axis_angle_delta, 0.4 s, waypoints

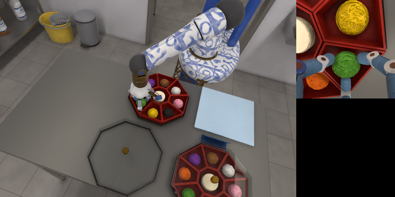R 484 -223 41, -7 4 -100, 68 -73 -8, 42, tips 0 -28 147, 26 14 146, -25 15 146. Base. Camera 937 -99 757, -55 -11 -83, -30 95 7

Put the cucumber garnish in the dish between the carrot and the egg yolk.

position: 0.0 0.0 -0.7; rotation: 0.85 0.52 0.02 0.1; gripper: 4.3; thumb: 0.0 -0.1 0.0; index: 0.1 0.1 0.0; middle: -0.1 0.1 0.0
